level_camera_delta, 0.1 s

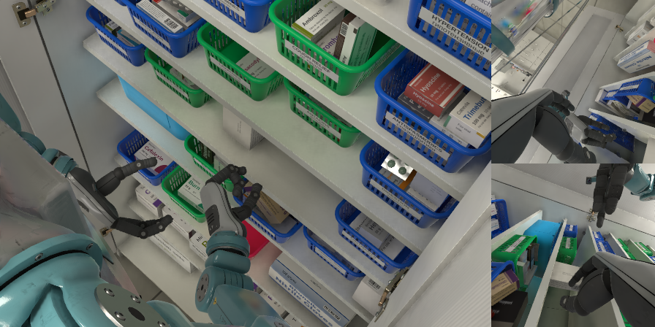R 40 905 506, 58 35 74, -66 -32 67, 11, tips 15 28 124, 15 65 125, 6 44 74. L -108 886 472, 96 -5 28, -28 -40 87, 82, tips 15 2 124, 21 -95 125, 4 -95 125. Camera 1956, 4 86 51, 100 -4 0

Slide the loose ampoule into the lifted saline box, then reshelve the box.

R524506486492523504501t500500500i500500500m500500499 L518500519481482507501t500499500i500500500m500500500
